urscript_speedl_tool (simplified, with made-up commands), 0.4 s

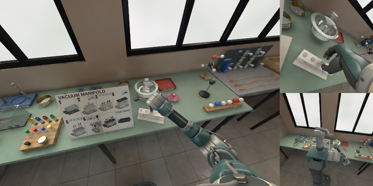R 83 588 425, 0 100 -1, 21 1 98, 24, tips 15 28 124, 24 66 125, 6 66 125, -10 41 66, -22 39 60. Base. Head -12 46. Camera 703, 0 72 69, 100 0 0

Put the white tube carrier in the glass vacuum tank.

speedl(in_tool([0.000, 0.001, 0.053, 0.00, 0.00, 0.00]), a=5)
rq_move(216)
set_thumb([0.000, 0.002, 0.002])
set_index([0.000, -0.010, 0.002])
set_middle([0.000, -0.011, 0.002])
set_ring([0.000, -0.003, 0.000])
set_little([0.000, 0.000, 0.000])
set_base([0.000, 0.000, 0.000])
set_head([0.00, 0.00])
